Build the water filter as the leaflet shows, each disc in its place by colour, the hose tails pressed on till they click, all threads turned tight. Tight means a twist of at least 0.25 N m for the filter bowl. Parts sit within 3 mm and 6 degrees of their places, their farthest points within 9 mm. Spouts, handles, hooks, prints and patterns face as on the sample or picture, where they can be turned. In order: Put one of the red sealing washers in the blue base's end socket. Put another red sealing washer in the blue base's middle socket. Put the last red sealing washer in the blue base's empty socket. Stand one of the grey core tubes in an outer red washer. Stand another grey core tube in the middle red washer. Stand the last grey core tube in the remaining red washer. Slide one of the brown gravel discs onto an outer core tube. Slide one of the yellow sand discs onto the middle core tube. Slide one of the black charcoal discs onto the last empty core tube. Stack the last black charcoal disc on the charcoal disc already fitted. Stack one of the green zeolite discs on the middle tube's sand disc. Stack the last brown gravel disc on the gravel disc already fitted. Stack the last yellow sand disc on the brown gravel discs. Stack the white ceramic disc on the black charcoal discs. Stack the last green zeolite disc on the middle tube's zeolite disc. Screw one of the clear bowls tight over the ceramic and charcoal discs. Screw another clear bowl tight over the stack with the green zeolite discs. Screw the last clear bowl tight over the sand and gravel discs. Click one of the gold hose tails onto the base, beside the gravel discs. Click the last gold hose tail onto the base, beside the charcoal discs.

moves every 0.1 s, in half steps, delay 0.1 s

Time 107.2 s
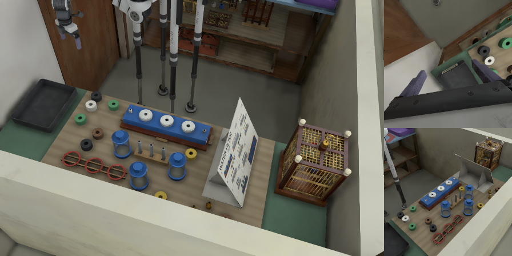C554 R363802597500600500580500440110e366759687

hold
R500494500
R500480500e500482500
R500464500e500464500
R500454500e500454500
R500458500e500456500
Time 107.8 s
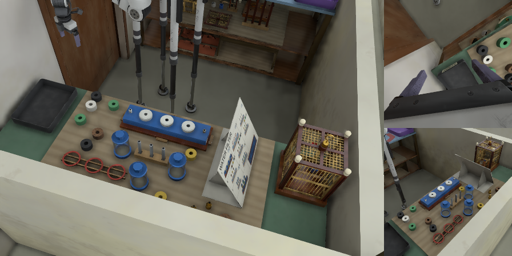C554 R363796597500600500580500440110e366753687

R500468500e500464500
hold
R500498500
hold
hold
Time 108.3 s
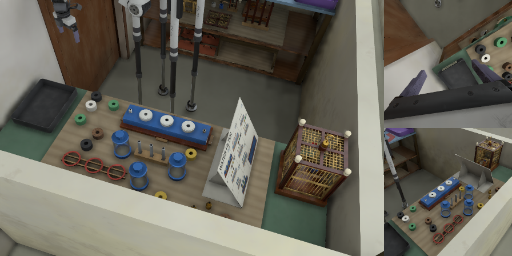C554 R363792597500600501580500440110e366749687

hold
B503502503
B510508512
B521517526
B532527540
B541534550
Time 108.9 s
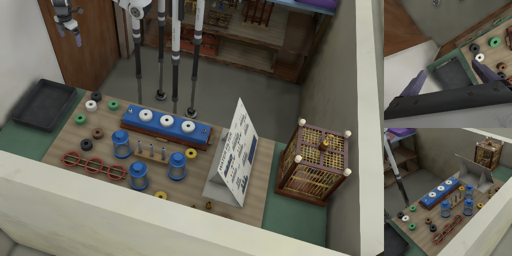C554 R371792580500600500584500445110e368749669

B546539556
B548541559
B548541559
B544537555
B538532548
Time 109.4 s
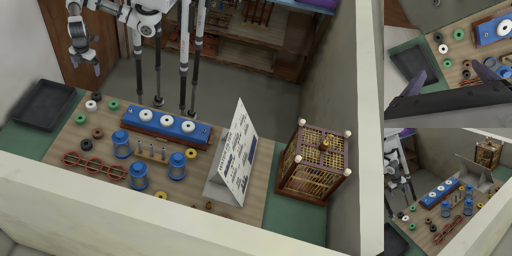C554 R404792527500600501593501464110e382749615

B529525537
B519516524
B508506510
hold
hold
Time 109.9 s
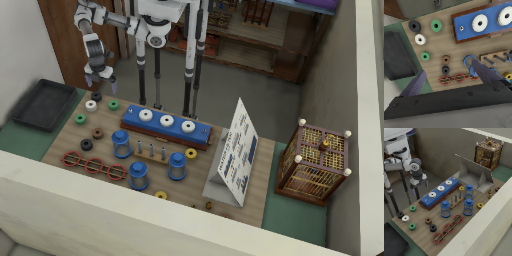C554 R419792510499600501596501471110e391749595

hold
hold
hold
hold
R492510489500508500500
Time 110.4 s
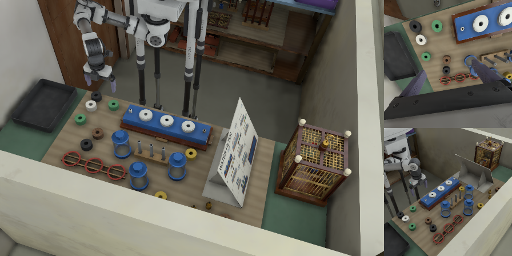C554 R418792511500600500596500471110e390749596

R482522474500516500496
R470540457500526500500
R462554446500534500500
R458562439500538500500
R455564436500538500500
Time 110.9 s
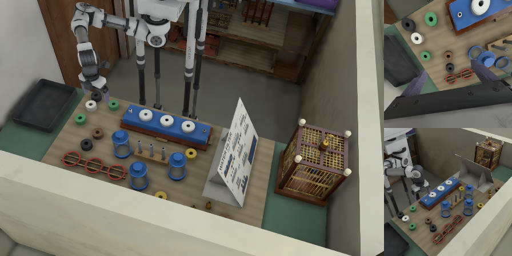C554 R410803499500600501586501449106e390752588

R455564436497540500500
R455564436497540500500
R453564435498540501500
R453564435498540501500
R455566436500540500500
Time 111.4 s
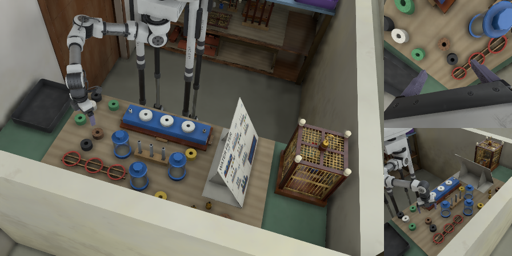C554 R399819483500600500563500422106e390761574

R455566436500540500500
R454564434498540501500
R454564434498540501500
R454564434498540501500
R455566436498538501500
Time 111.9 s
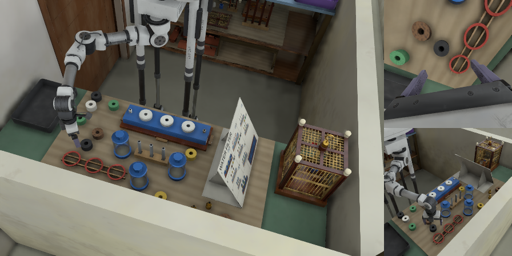C554 R387836466501600501531500405106e395771557

R460566443498536501500
R466564451498532501500
R477554467498524501500
R489540484498514501500
R494520495
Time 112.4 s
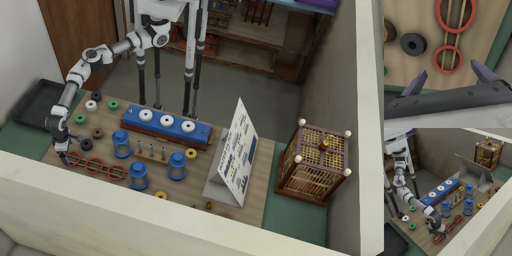C554 R380851456500600500507500400106e403781543

R499506498
R500500500500500500500
R500500500
hold
R502502499
R506510501
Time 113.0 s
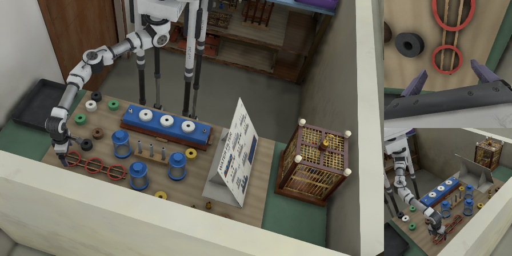C554 R380852456500600500506500400106e404782543

R511520502
R507530503
R503534500
R500532500
R500524500
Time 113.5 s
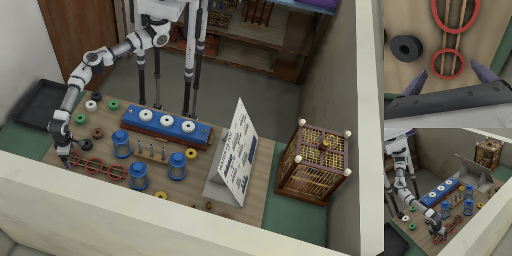C554 R381858456500600500506500400106e404784543

hold
R500502500
R500500500500500500476
hold
hold
hold
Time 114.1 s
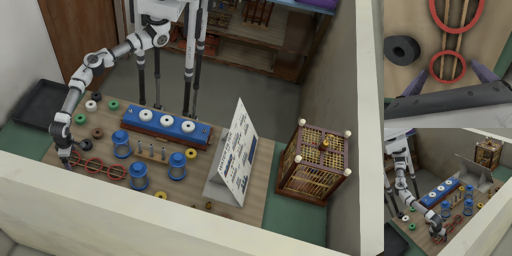C554 R381861456500600500507500400101e404786543

hold
hold
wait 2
R501478502
R505454507
R523434526
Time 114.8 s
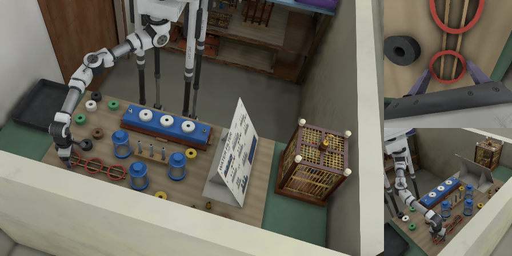C554 R382858456500600500507500400085e403783544

R545430547
R563442566
R574460578
R581478585
R584486585
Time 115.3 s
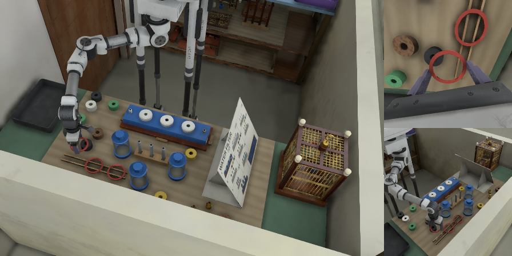C554 R395844471499600499507499400085e392772564

R587490583
R589490579
R593492574
R597492569
R599492565
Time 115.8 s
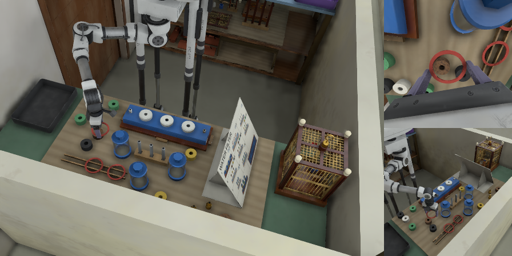C554 R415841489500600499506499400085e388767576

R599492562
R602492558
R605492556
R607492552502500499500
R606492551
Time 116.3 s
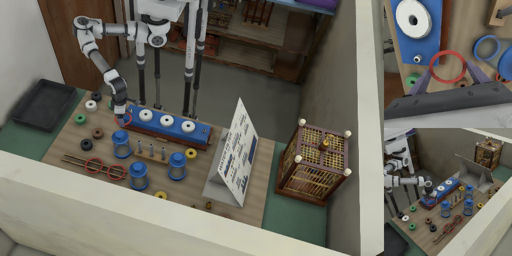C554 R444839507500600499506499400085e389761577

R598500546
R586508540
R557518526
R529524514
R511518505
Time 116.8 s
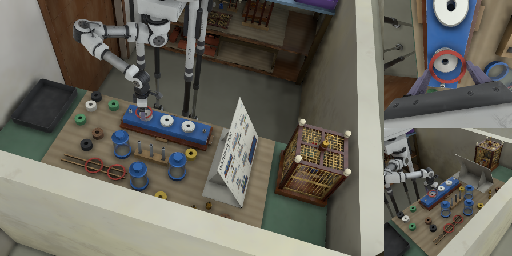C554 R464841517500600499506499400085e392761568

hold
hold
hold
R498504501
R498510501
R500516503
